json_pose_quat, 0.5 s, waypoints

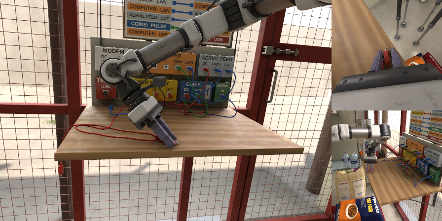R 588 -28 16, -59 -39 -71, -55 84 0, 24. Base. Camera 254 361 231, 65 -71 -26, -72 -69 7
{"arm": {"position": [0.588, -0.028, 0.016], "rotation": [0.363, 0.266, -0.886, 0.108], "gripper": 0.024}, "base": [0.000, 0.000, 0.000]}

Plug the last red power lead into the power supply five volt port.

{"arm": {"position": [0.594, -0.025, 0.015], "rotation": [0.360, 0.267, -0.888, 0.106]}}
